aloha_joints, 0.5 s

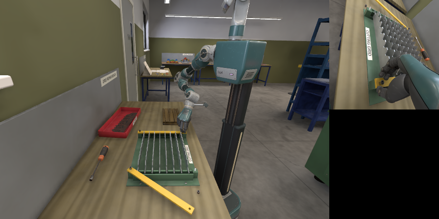R joints 2 55 -62 133 -5 -58 51, 281 -88 59, 1 -3 -100, 88 47 -1, 21, tips 14 29 124, 23 65 126, 6 65 125, -10 41 64, -22 40 58. Torso joints 878. Base. Camera 841 584 553, -48 -79 -38, -86 51 2
[0.031, 0.960, -1.084, 2.321, -0.083, -1.015, 0.894, 0.22, 0.014, 0.029, 0.124, 0.023, 0.065, 0.126, 0.006, 0.065, 0.125, -0.010, 0.041, 0.064, -0.022, 0.040, 0.058, 0.878, 0.000, 0.000, 0.000]

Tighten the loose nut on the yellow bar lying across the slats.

[0.612, 1.100, -1.500, 2.174, 0.880, -0.590, -0.252, 0.22, 0.015, 0.029, 0.124, 0.023, 0.064, 0.126, 0.006, 0.065, 0.125, -0.010, 0.040, 0.066, -0.022, 0.040, 0.059, 0.878, 0.000, 0.000, 0.000]
